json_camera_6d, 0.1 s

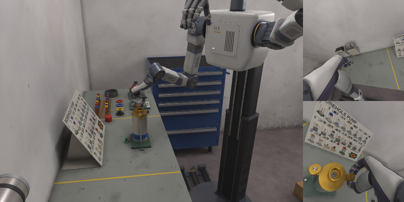R -75 19 1454, 1 93 38, -98 -6 17, 24, tips 16 26 125, 24 65 125, 7 66 125, -9 42 56, -22 41 51. L 148 -254 838, 1 92 39, 79 -24 56, 96, tips 15 12 123, 21 -106 124, 4 -106 125, -13 -107 122, -28 -104 102. Base. Camera 1589, -1 -92 -39
{"right": {"position": [-0.075, 0.019, 1.454], "rotation": [-0.179, 0.375, -0.910, -0.984, -0.059, 0.170], "gripper": 0.024, "thumb": [0.016, 0.026, 0.125], "index": [0.024, 0.065, 0.125], "middle": [0.007, 0.066, 0.125], "ring": [-0.009, 0.042, 0.056], "little": [-0.022, 0.041, 0.051]}, "left": {"position": [0.148, -0.254, 0.838], "rotation": [-0.607, -0.303, 0.734, 0.795, -0.243, 0.557], "gripper": 0.096, "thumb": [0.015, 0.012, 0.123], "index": [0.021, -0.106, 0.124], "middle": [0.004, -0.106, 0.125], "ring": [-0.013, -0.107, 0.122], "little": [-0.028, -0.104, 0.102]}, "base": [0.000, 0.000, 0.000]}

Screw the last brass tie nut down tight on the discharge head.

{"right": {"position": [-0.075, 0.020, 1.454], "rotation": [-0.175, 0.378, -0.909, -0.985, -0.055, 0.166], "gripper": 0.034, "thumb": [0.015, 0.021, 0.124], "index": [0.024, 0.072, 0.125], "middle": [0.006, 0.071, 0.125], "ring": [-0.010, 0.041, 0.060], "little": [-0.022, 0.041, 0.053]}, "left": {"position": [0.148, -0.254, 0.838], "rotation": [-0.607, -0.304, 0.734, 0.794, -0.243, 0.557], "gripper": 0.096, "thumb": [0.015, 0.012, 0.123], "index": [0.021, -0.106, 0.124], "middle": [0.004, -0.106, 0.125], "ring": [-0.013, -0.107, 0.122], "little": [-0.028, -0.104, 0.102]}, "base": [0.000, 0.000, 0.000]}
